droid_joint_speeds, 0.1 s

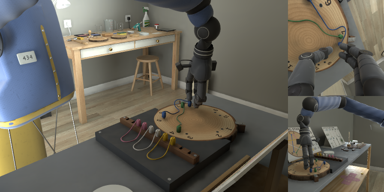R joints 114 10 -109 92 -62 32 55, 737 161 41, -13 21 -97, -51 82 25, 18, tips 0 -21 177, 15 19 177, -15 20 178. Torso joints 481. Camera 958 -666 397, -43 82 -38, 89 46 -1

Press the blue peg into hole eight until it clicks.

[0.00, 0.00, 0.00, 0.00, 0.00, 0.00, 0.00, 0.88, 0.000, 0.000, 0.000, 0.000, 0.000, 0.000, 0.000, 0.000, 0.000, 0.000]
